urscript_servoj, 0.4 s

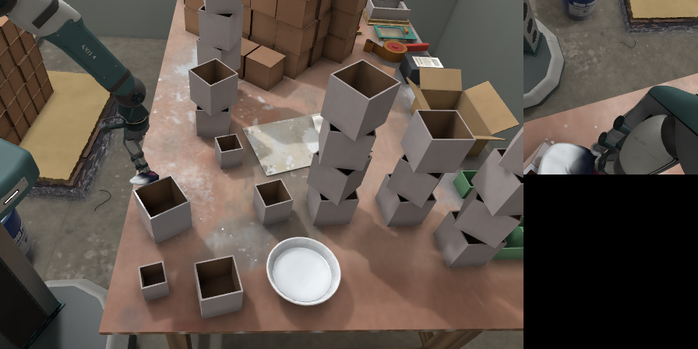R joints -70 41 110 29 -80, 240 397 897, 52 -31 -80, -69 41 -60, 0, tips 12 37 124, 23 45 124, 5 49 126. Torso joints 711. Base. Camera 780 -154 1709, -23 63 -74, 91 42 8
servoj([-1.2146, 0.7206, 1.9197, 0.5025, -1.3897])
rq_move(255)
set_thumb([0.012, 0.037, 0.124])
set_index([0.023, 0.045, 0.124])
set_middle([0.005, 0.049, 0.126])
set_torso([0.711])
set_base([0.000, 0.000, 0.0000])

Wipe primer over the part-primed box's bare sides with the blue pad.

servoj([-1.2149, 0.7506, 1.9146, 0.4762, -1.3893])
set_thumb([0.017, 0.053, 0.118])
set_index([0.020, 0.038, 0.121])
set_middle([0.004, 0.042, 0.122])
set_base([0.000, 0.000, 0.0002])
